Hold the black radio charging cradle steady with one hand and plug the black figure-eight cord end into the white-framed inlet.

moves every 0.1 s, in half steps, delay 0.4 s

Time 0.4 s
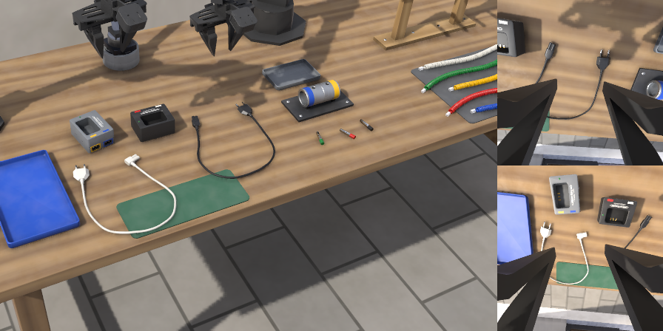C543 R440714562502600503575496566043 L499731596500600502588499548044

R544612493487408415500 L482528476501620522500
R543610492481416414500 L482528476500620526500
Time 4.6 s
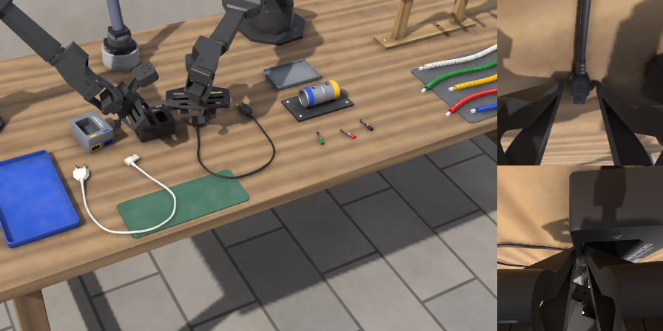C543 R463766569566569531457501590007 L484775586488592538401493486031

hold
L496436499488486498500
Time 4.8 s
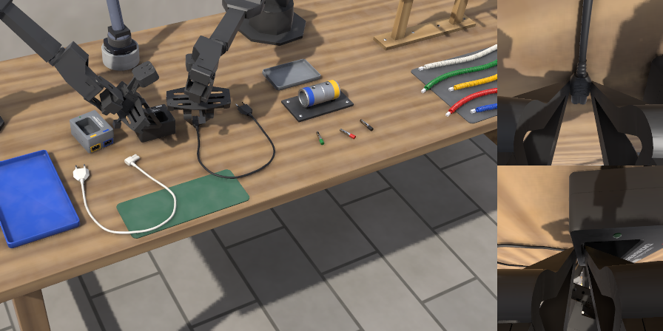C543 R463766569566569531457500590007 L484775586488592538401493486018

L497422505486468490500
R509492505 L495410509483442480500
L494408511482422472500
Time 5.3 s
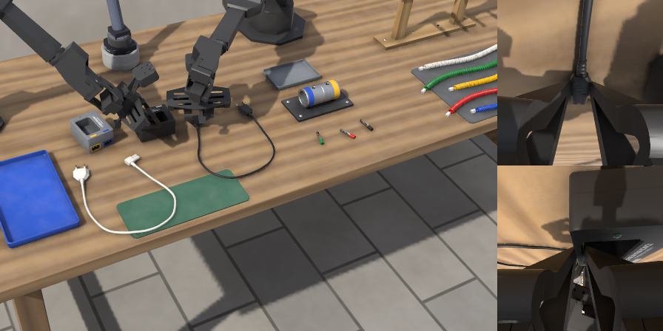C543 R463766569566569531457500590007 L484775587488592538402495483018

R522490499500510498500 L489424520478398473500
R523490494499512496500 L487428522476398475500
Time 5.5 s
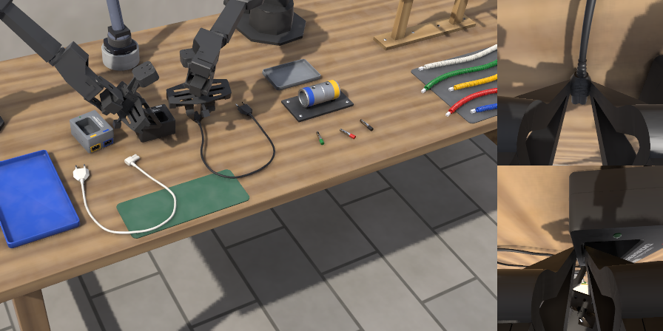C543 R463766569566569531458500591007 L484771588489593534406501467018

R527490492499514496500 L483432525476398477500
R527490490501516496500 L482436527475398481500
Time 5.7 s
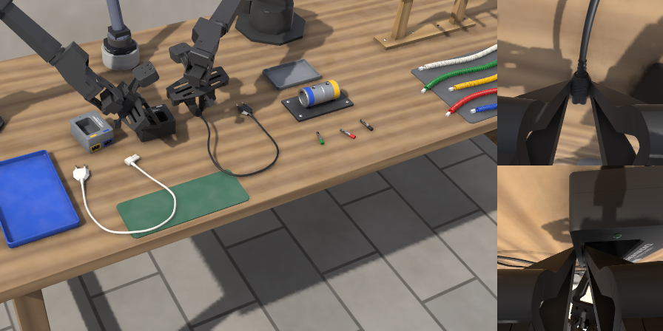C543 R463766569566569530458500591007 L484769590490595529418509444018

R527490490502516498500 L480440527475396483500
R523490492500514498500 L478444528474396488500
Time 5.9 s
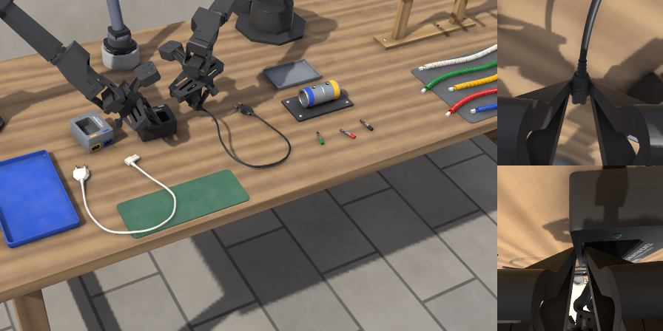C543 R464766569566569529460500592007 L484766592492597524438514423018

R519490495500510498500 L476450528474396492500
L472454526473396494500
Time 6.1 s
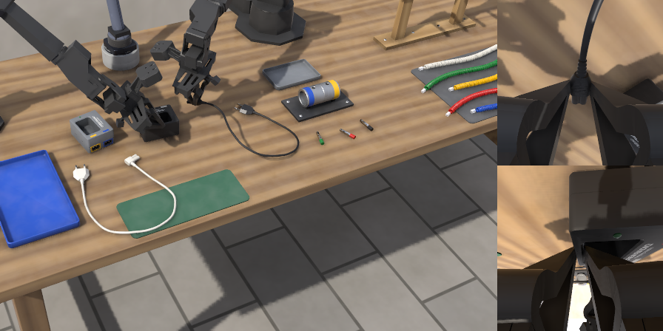C543 R466766569568569526463500593007 L483764594494598518464514408018

L469458525473396496500
R510490499 L467460523472396500500
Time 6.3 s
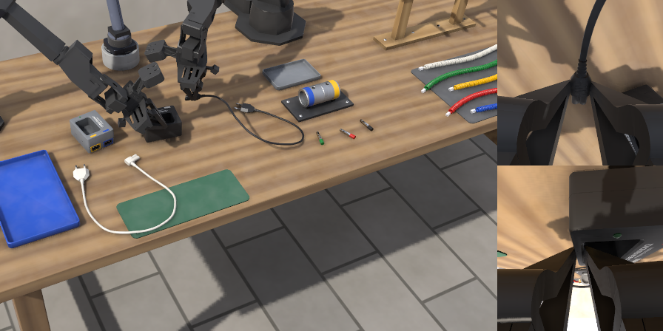C543 R467766568569569524468499595007 L482763596496599512493511401018

R506498499500502498500 L466466519470396502500
R500508500498502502500 L464472516470396504500
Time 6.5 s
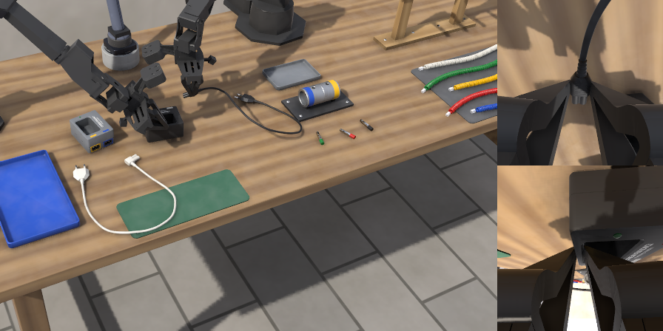C543 R468766568569569522470499595007 L480762599497600506522507403018

R496516501 L463492512471398506500
R492522501499500506500 L463508508473398506500
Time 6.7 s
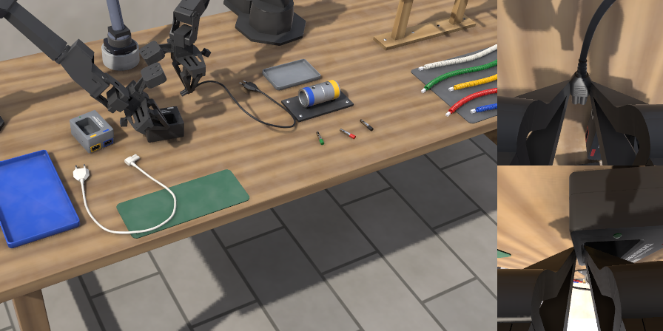C543 R468766567569569522470499595007 L478762601499600500550501413018

R488530502 L466512501471400510500
R486536502500500510500 L467512493470400513500
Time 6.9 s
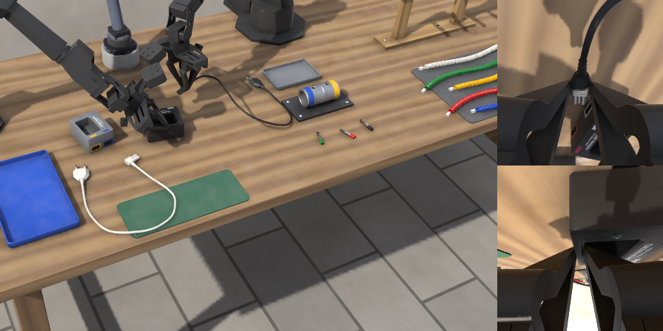C543 R468766567569569522470499596007 L476763603501600494573495431018

R484536502 L470516488470402515500
L471522484472410516500
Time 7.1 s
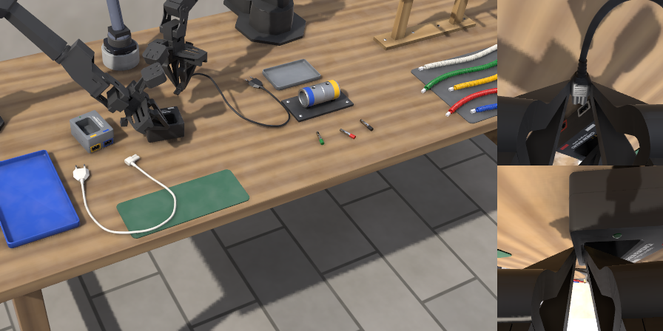C543 R468766567569569521471500596007 L473764604503599489589492456018

L468530476478434513500
L465532471483462511500
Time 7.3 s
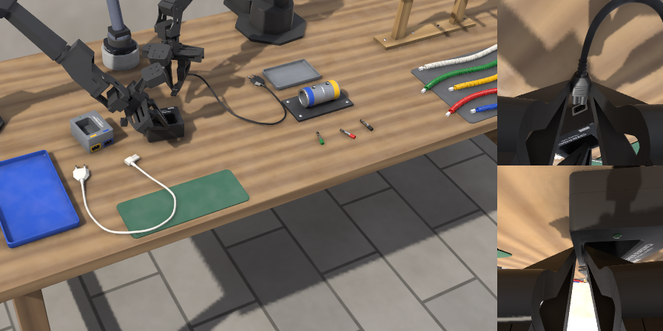C543 R468766567569569521471500596007 L471766604505598483598492484018

L470522472491484505500
L476506477
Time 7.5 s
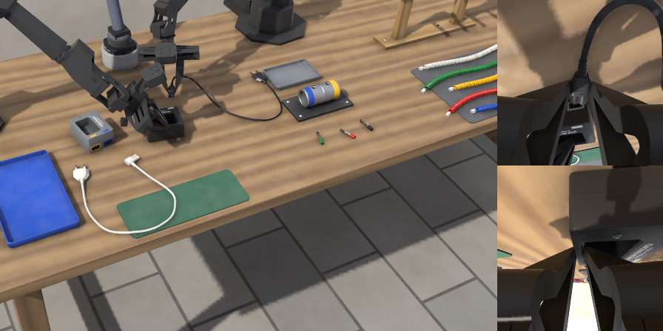C543 R468766567569569521471499596007 L469767603507597477599496512018

hold
hold
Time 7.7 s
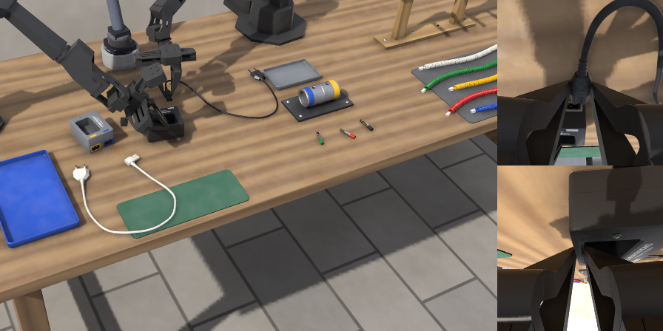C543 R468766567569569521471499596007 L467770602508596473595500531018

hold
hold
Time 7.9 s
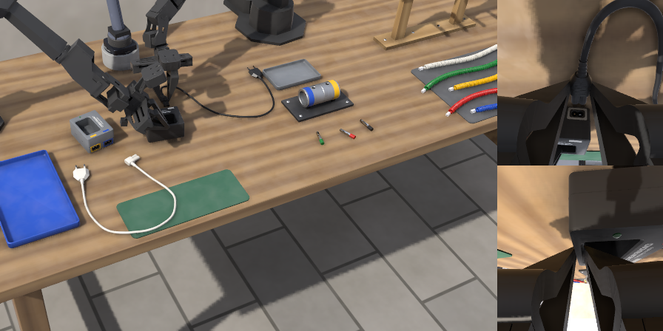C543 R468766567569569521471499596007 L465773601509596472594501535018

hold
hold
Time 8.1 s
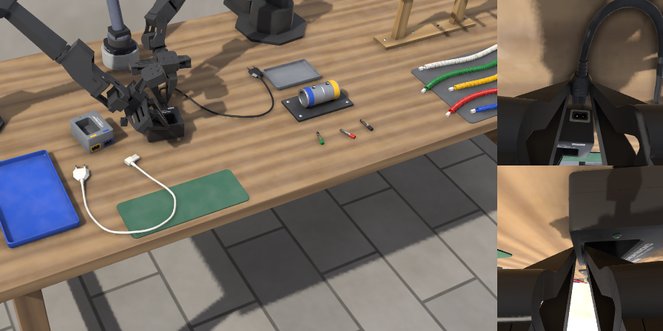C543 R468766567569569521471499596007 L464774600509596472594501535018

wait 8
L501486480498496500500
L509488468500494500500
L514488461
L516490459500494500500
L511488464
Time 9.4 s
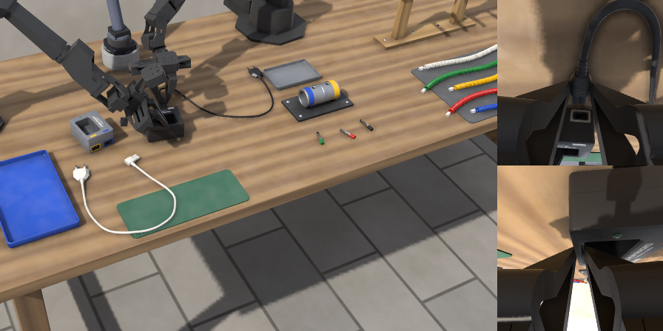C543 R468766567569569521471499596007 L464774600509596472594502535018

L506490471
hold
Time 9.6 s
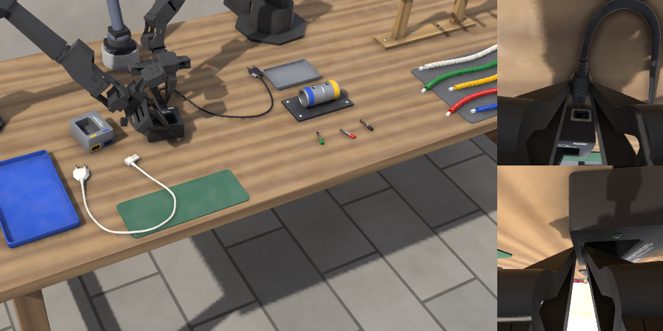C543 R468766567569569521471499596007 L465774599509596473593501536018

hold
hold
